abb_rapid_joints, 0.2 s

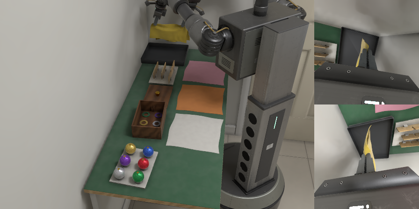R joints 109 -6 -105 69 -69 7 117, 628 57 241, 33 13 -94, -75 64 -17, 2. L joints 110 3 -129 49 -66 20 11, 746 192 241, 33 13 -94, 75 -64 17, 3. Torso joints 705. Base. Camera -1037 1120 1120, 71 -36 -61, -48 -88 -4
T_ROB_R: MoveAbsJ [109.1,-6.2,-104.5,69.2,-68.8,6.8,117.1], vmax, fine, tool0;
T_ROB_R: g_MoveTo 2.3;
T_ROB_L: MoveAbsJ [110.4,2.6,-128.6,49.5,-65.8,20.4,10.6], vmax, fine, tool0;
T_ROB_L: g_MoveTo 2.9;
Set_torso [704.6];
Set_base [0.0,0.0,0.0];

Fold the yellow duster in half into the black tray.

T_ROB_R: MoveAbsJ [109.1,-6.3,-104.6,69.1,-68.8,6.8,117.0], vmax, fine, tool0;
T_ROB_R: g_MoveTo 0.0;
T_ROB_L: MoveAbsJ [110.4,2.6,-128.7,49.3,-65.7,20.4,10.6], vmax, fine, tool0;
T_ROB_L: g_MoveTo 5.7;
